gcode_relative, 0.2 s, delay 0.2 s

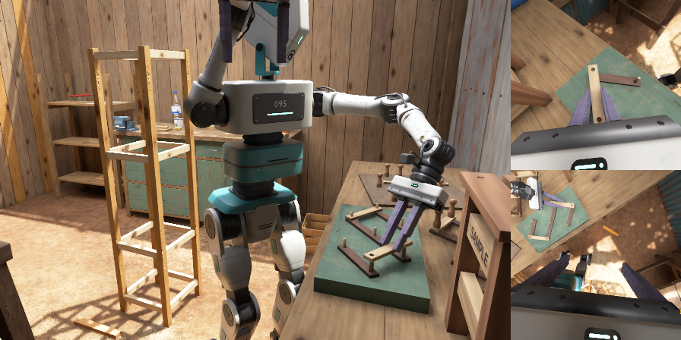R 405 -241 544, 0 0 -100, 0 -100 0, 128. L 611 21 104, 3 -57 -82, -100 -5 0, 25. Base. Camera 1126 -659 515, -83 48 -27, 50 87 -1

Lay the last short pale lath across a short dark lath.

T2 G91 G1 X0.2 Y0.1 Z-6.7 A0.0 B0.0 C0.0 S0.0
